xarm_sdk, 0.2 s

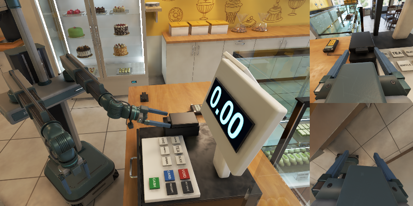R 737 -252 936, 0 0 -100, 0 -100 0, 80. L 891 158 1099, 68 66 -32, 70 -71 1, 80. Camera 1305 -401 1654, -54 63 -55, 77 64 -3
right.set_servo_cartesian([737.3, -251.6, 936.2, -179.9, 0.1, 0.0])
right.set_gripper_position(850)
left.set_servo_cartesian([890.9, 157.7, 1098.9, 178.6, -71.5, 45.9])
left.set_gripper_position(850)

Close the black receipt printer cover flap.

right.set_servo_cartesian([737.3, -251.6, 936.6, -179.9, 0.1, 0.0])
left.set_servo_cartesian([876.2, 143.3, 1108.9, 178.1, -74.0, 46.3])
